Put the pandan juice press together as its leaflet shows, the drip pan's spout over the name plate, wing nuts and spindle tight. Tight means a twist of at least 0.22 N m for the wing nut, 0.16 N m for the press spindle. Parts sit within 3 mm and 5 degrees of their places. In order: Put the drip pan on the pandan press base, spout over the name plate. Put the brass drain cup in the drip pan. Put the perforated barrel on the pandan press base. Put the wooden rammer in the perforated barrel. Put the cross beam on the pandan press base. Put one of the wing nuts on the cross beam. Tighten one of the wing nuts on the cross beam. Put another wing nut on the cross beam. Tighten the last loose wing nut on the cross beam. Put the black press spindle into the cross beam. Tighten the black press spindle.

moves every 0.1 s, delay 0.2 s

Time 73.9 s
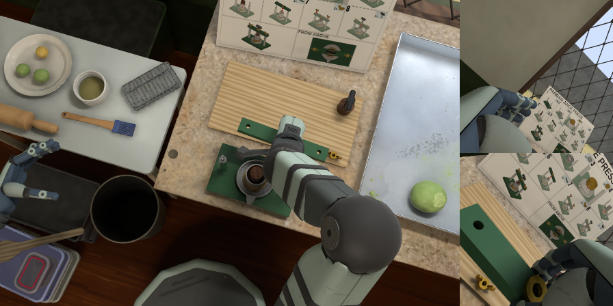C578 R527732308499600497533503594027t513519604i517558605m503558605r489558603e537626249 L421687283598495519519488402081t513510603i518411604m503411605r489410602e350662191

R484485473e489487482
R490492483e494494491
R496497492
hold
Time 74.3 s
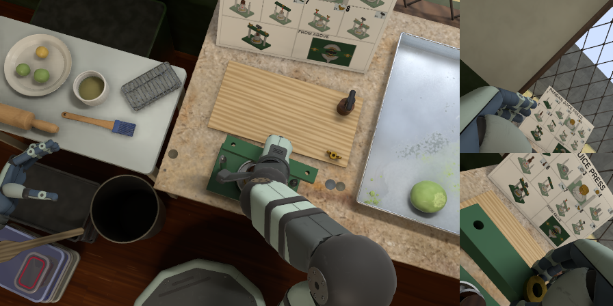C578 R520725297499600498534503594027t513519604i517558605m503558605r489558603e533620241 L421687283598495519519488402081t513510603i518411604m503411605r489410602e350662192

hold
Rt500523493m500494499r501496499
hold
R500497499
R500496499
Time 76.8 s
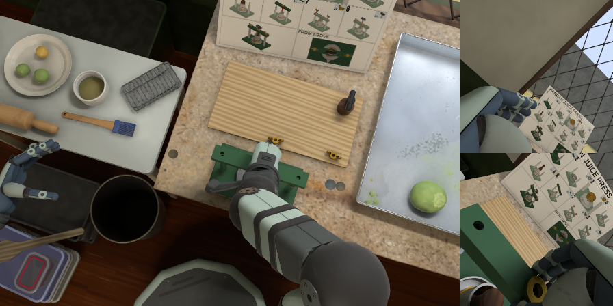C578 R515725294499600496528504596027t513519604i517558605m503558605r490558603e530619240 L421687283598495519519488402081t513510603i518411604m503411605r489410602e350662192

R501502499
R500502499
R500502499
R500502499
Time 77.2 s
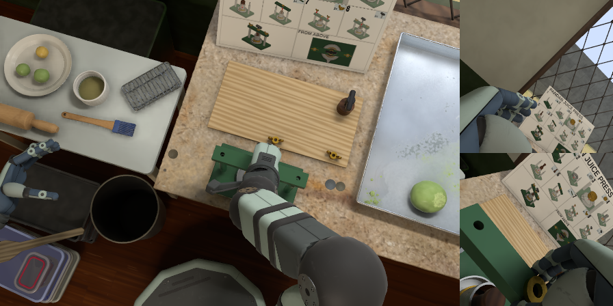C578 R515726294499600496528504596027t513519604i517558605m503558605r490558603e530619241 L421687283598495519519488402081t513510603i518411604m503411605r489410602e350662192

R500503499
R501504499
R501504499
R500504499
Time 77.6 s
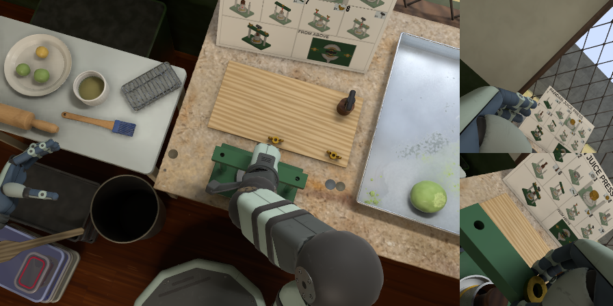C578 R515728294499600496529504596027t513519604i517558605m503558605r490558603e529620242 L421687283598495519519488402081t513510603i518411604m503411605r489410602e350662192

R500503499
R500502499
hold
hold
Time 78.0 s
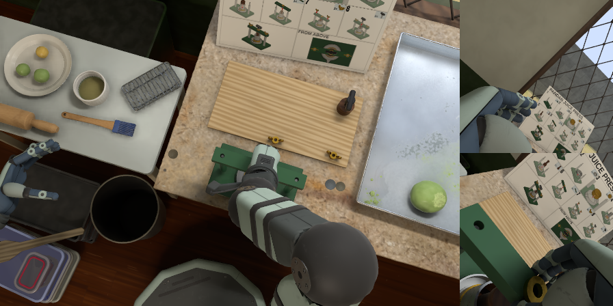C578 R515730294499600496529504596027t513519604i517558605m503558605r490558603e528621245 L421687283598495519519488402081t513510603i518411604m503411605r489410602e350662192

hold
hold
R501499499500500499500
R501500499t499523493i501487497m501493498r500496499
R500502499
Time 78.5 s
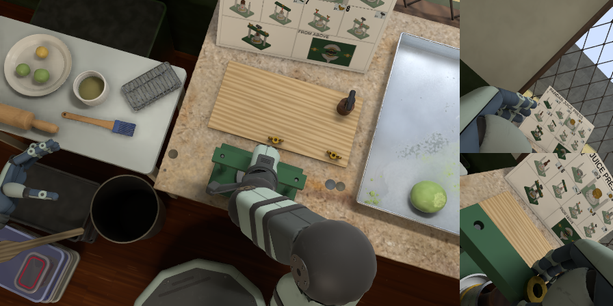C578 R515731294499600496529504596027t513519604i517558605m503558605r490558603e528622245 L421687283598495519519488402081t513510603i518411604m503411605r489410602e350662191

R500503499
R501504499
R501504499
R501504499
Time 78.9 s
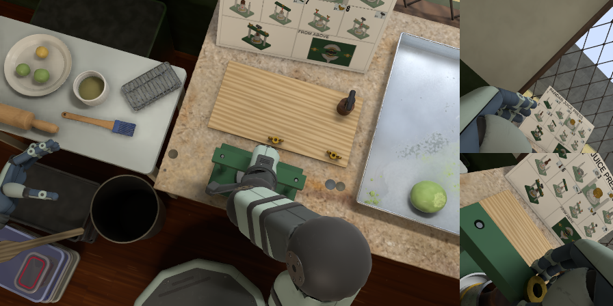C578 R515732294500600496529504596027t513519604i518558606m504558606r489558603e527622247 L421687283598495519519488402081t513510603i518411604m503411605r489410602e350662192

R500504499
R500498499
hold
hold
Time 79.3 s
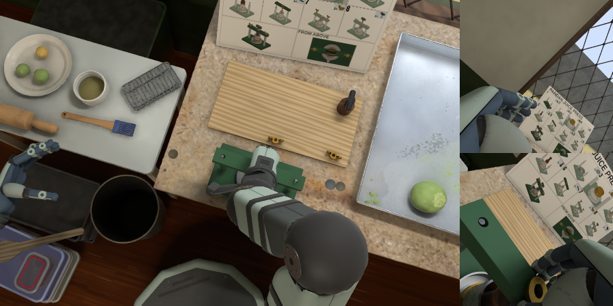C578 R515733294500600497529503596027t513519604i518558606m504558606r489558603e527623248 L421687283598495519519488402081t513510603i518411604m503411605r489410602e350662192

hold
hold
hold
R500499499500500499500
R500499500500499496500
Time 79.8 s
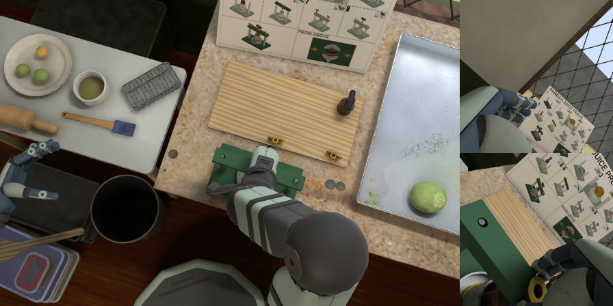C578 R515733294500600496529504596027t513519604i518558606m504558606r489558603e527623248 L421687283598495519519488402081t513510603i518411604m503411605r489410602e350662192

R499499500499499493500
R499500500499500493500
R499501500500500495500
R500503499
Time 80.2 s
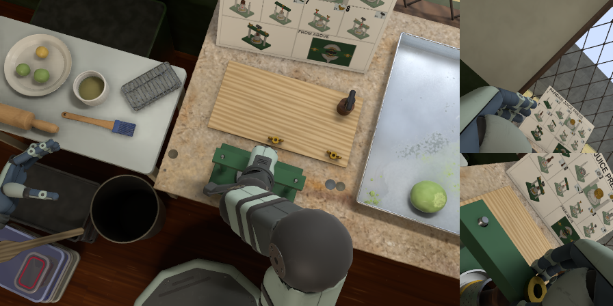C578 R515734294507600495529503596027t513519604i518558606m504558606r489558603e520623249 L421687283598495519519488402081t513510603i518411604m503411605r489410602e350662192

R501503499
R500503499
R501502500
R500501500
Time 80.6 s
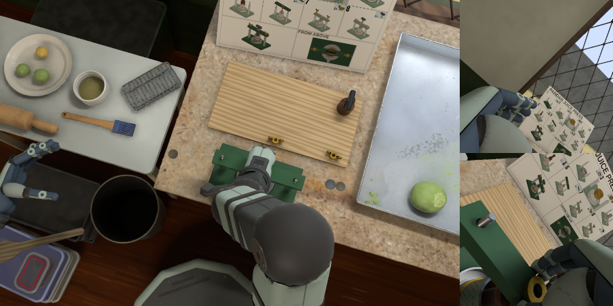C578 R515735294509599495529502596027t513519604i518558606m504558606r489558603e518624250 L421687283598495519519488402081t513510603i518411604m503411605r489410602e350662192

R501502499
hold
R501498499
hold
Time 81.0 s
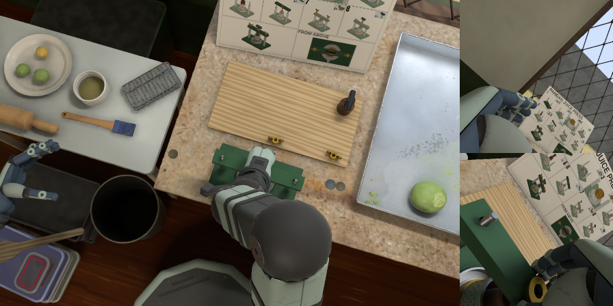C578 R515736294509599496529501596027t513519604i518558606m504558606r489558603e517625251 L421687283598495519519488402081t513510603i518411604m503411605r489410602e350662192

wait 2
Rt500523493i499487496m500493497
hold
R501500499t500516496i499491498m500495498r500497499
R501499499t500505499i500497499m500499499r500499500
R501498499t499500500i500501500m500501500r500501500
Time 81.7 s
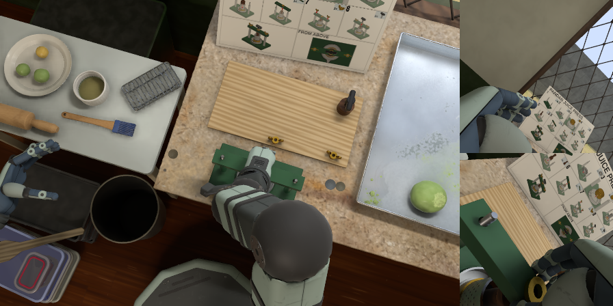C578 R515736294509599495529502596027t513518605i518558606m504558606r489558603e518625251 L421687283598495519519488402081t513510603i518411604m503411605r489410602e350662191

Rt500499500
R500497499i500501500m500501500r500501500
R500494499500501500500t499500500i500501500m500501500r500502500
R501488501500502501500t499497500i501503500m500504500r500504500
R503477506500505502500t499494500i500507500m500507500r500508500
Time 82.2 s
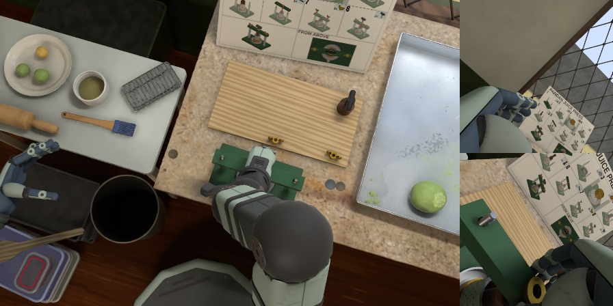C578 R515736294509599495529502596031t513516605i518559606m504559606r489559603e518624251 L421687283598495519519488402081t513510603i518411604m503411605r489410602e350662191

R506471512500508503500t500492500i500508500m500508500r500508499
R511479522500510503500t500496500m500505500
R514496531500511504500t500499500
R516519534501511504500i499500500r500501500
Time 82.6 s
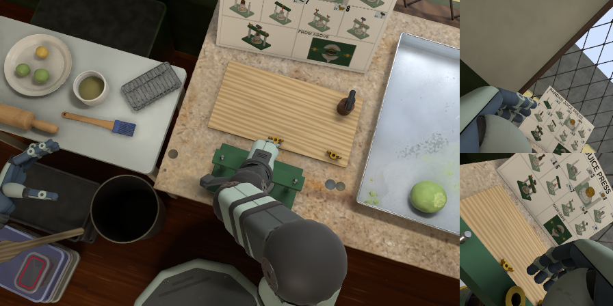C578 R516727297507600495535503594042t513511605i518565606m504566606r489566603e521620244 L421687283598495519519488402081t513510603i518411604m503411605r489410602e350662191

R517535533501511504500
R518543528501510503500t500501500
R518545523501507503500
R516546517501504502500
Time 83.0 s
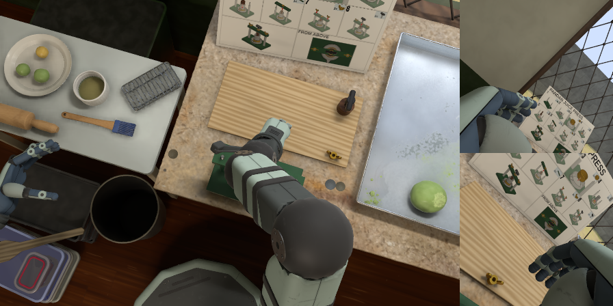C578 R523735312499600494551505586045t513510605i517568606m504568606r489568602e524631258 L421687284598495519519488402081t513510603i518411604m503411605r489410602e350662192

R514544513501502501500
R509533508
R505521503
R502509500
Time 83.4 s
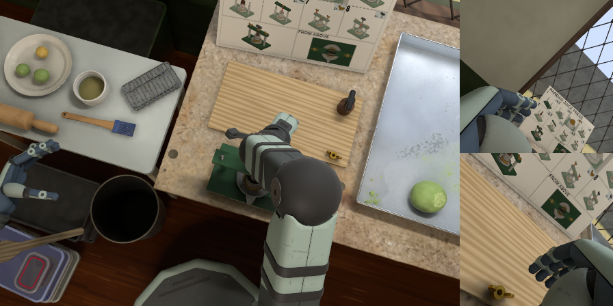C578 R529752319497600495556506583044t513511605i517567606m504568606r489568602e525642268 L421687283598495519519488402081t513510603i518411604m503411605r489410602e350662191

hold
hold
hold
hold
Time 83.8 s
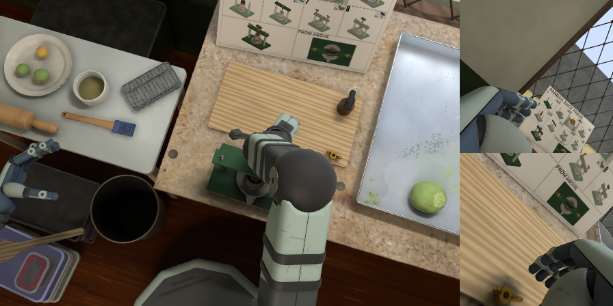C578 R530758320497600495556505583044t513511605i517567606m504568606r489568602e525647271 L421687283598495519519488402081t513510603i518411604m503411605r489410602e350662191

Rt500497500i500504500m500495498r500498500
Rt500491501i498511501m500484489r500487495
Rt500483500i497518499m501473474r501471481
Rt500482498i496517497m501474463r502469464
Rt500487497i497511497m502485469r503479463
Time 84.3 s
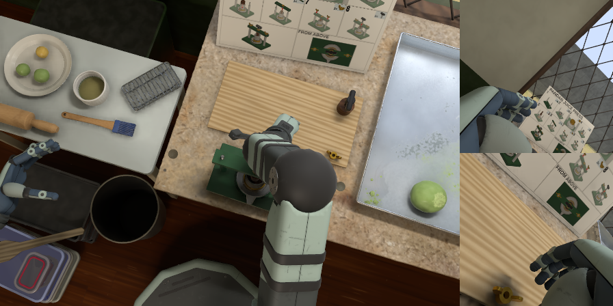C578 R530758320497600495556505583050t513503606i516578607m503552595r489555597e525647271 L421687283598495519519488402081t513510603i518411604m503411605r489410602e350662191

Rm501495482r502492474
Rt500497499m500499493r500498489
Rm500500497r500499494
Rr500500496
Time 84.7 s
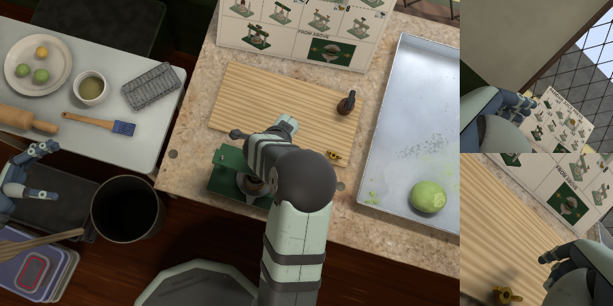C578 R530757320497600495556505583060t513490603i513589604m505537565r492534560e525647271 L421687283598495519519488402081t513510603i518411604m503411605r489410602e350662191

hold
hold
hold
hold
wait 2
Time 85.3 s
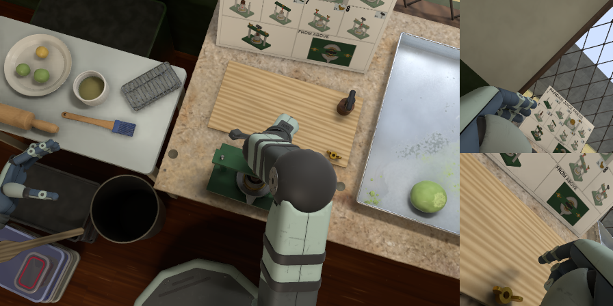C578 R530758320497600495556505583061t513489603i513589604m505537562r492533556e525647271 L421687283598495519519488402081t513510603i518411604m503411605r489410602e350662191

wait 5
R500500499t500502501i500498501
R500502499t500509502i500491502
R500503499t500512502i500487502
R500505499t500514501i500486501
R500505499t500511500i500489500
R500506499t500508499i500490499
R500506499t500508500i500490500
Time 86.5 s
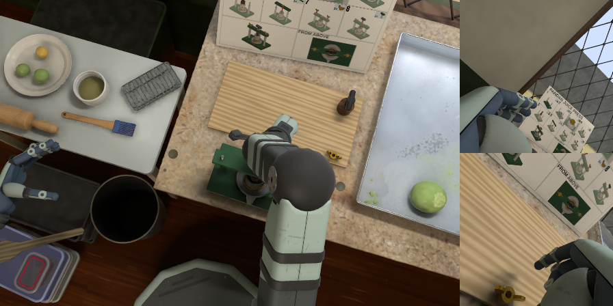C578 R530759320497600495556505583041t513502605i513575606m505537562r492533556e525648272 L421687283598495519519488402081t513510603i518411604m503411605r489410602e350662191

R500506499t500510500i500495500
R500506499t500509500i500495500
R501506499t500503500i500497500
R501506499t500502500
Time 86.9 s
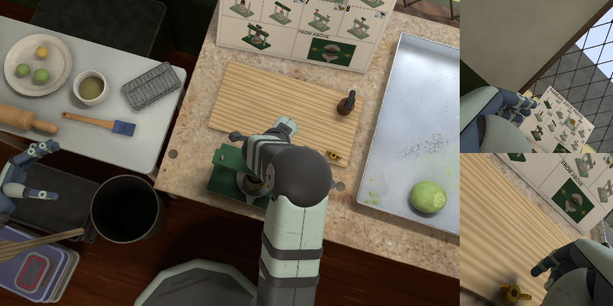C578 R530762320497600495556505583026t513512605i513565605m505537562r492533556e524650273 L421687283598495519519488402081t513510603i518411604m503411605r489410602e350662191

R500506499t500502500i500496500
R500506499t501510498i501489498m500500498r500500498
R500505499t500501500i500499500m500499500r500501500
R500504499i499502500m500500501
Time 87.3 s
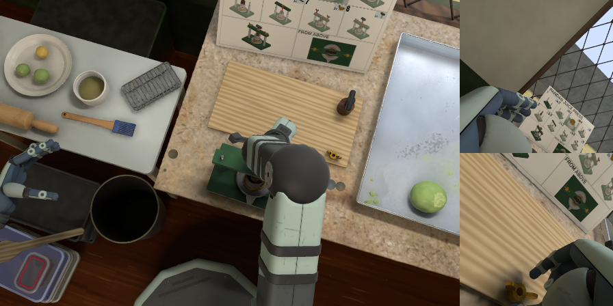C578 R530764320497600496556505583022t513515605i513562605m505537562r492533556e524652274 L421687283598495519519488402081t513510603i518411604m503411605r489410602e350662191

R500504499i499506501m500500501r500500501
R500504499
hold
R500501500
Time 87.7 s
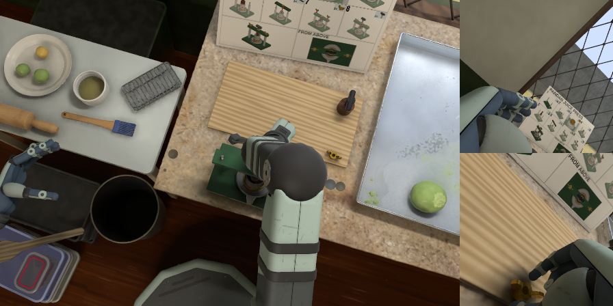C578 R530767320497600495556505583019t513517605i513561605m505536563r492534556e524654275 L421687283598495519519488402081t513510603i518411604m503411605r489410602e350662191

hold
R501500499
R501500499500500501500
hold
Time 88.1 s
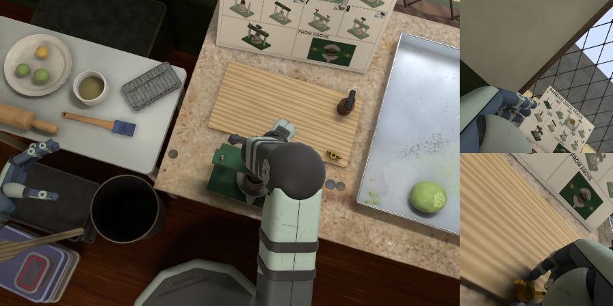C578 R530768320497600496556505583020t513517605i513562605m505537562r492534556e523655276 L421687283598495519519488402081t513510603i518411604m503411605r489410602e350662191

hold
Rt500503500i500498500
Rt500507500i500495500
hold
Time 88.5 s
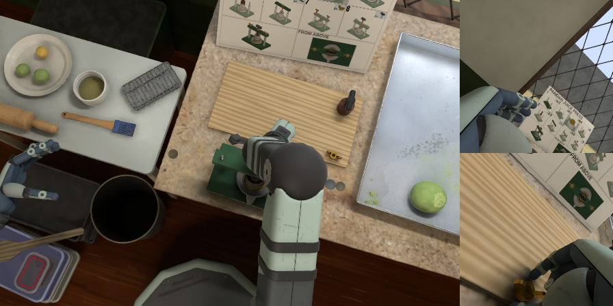C578 R530768320497600496556506583020t513517605i513562605m505537562r492534556e524655276 L421687283598495519519488402081t513510603i518411604m503411605r489410602e350662191

Rt500506500i500494500
Rt500505500i500494500
Rt500504500i500494500
Rt499505500i500494500
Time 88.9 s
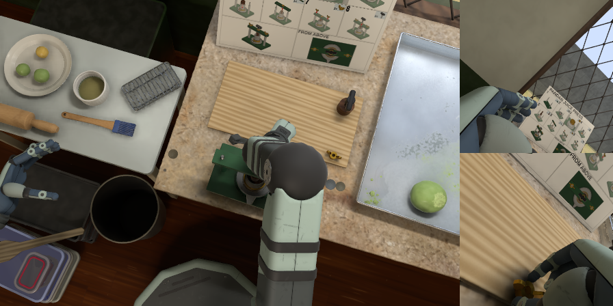C578 R530768320497600496556505583010t513524605i513556606m505536562r492534556e524655276 L421687283598495519519488402081t513510603i518411604m503411605r489410602e350662191

Rt500501499i500497499
Rt500506498i501493498m500500499r500500499
Rt501512496i502488496m500500497r500500497
R500500499t502515495i503485495
Rm500500497
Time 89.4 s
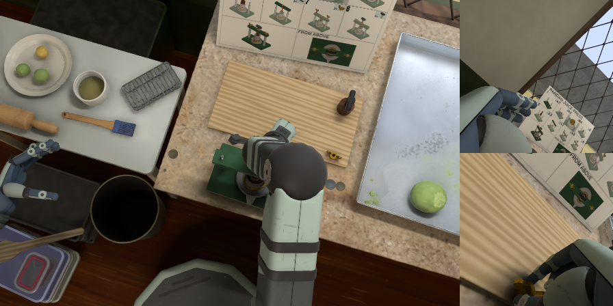C578 R530768320497600496556506583007t513526605i513554606m505537562r492534555e524655276 L421687283598495519519488402081t513510603i518411604m503411605r489410602e350662191

Ri502486495m500500497r500500498
Rr500500498
Rm500500497r500500498
Rr500500498
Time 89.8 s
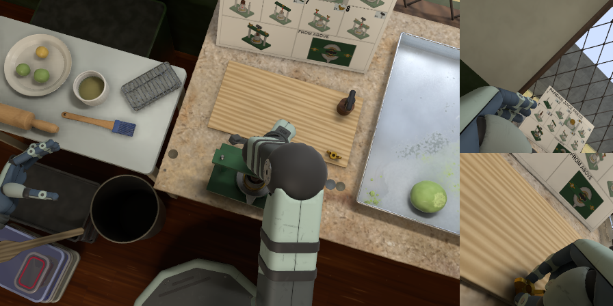C578 R530768320497600496556506583005t513527604i514553605m505537559r492534552e524655276 L421687283598495519519488402081t513510603i518411604m503411605r489410602e350662191

hold
R501500499m500500498r500500498
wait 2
R502495501500498500500m500501498r500501499
R501488504500494500500
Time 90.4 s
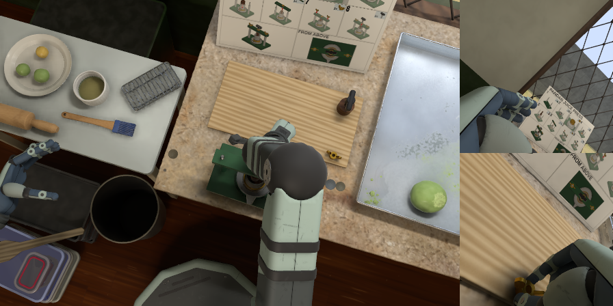C578 R530768320497600496556506583005t513527604i513553605m505537555r492534549e524655276 L421687283598495519519488402081t513510603i518411604m503411605r489410602e350662191

R499477508500489500500
R496468509500485500500
R490463505500483500500r500501499
R486461499500481500500
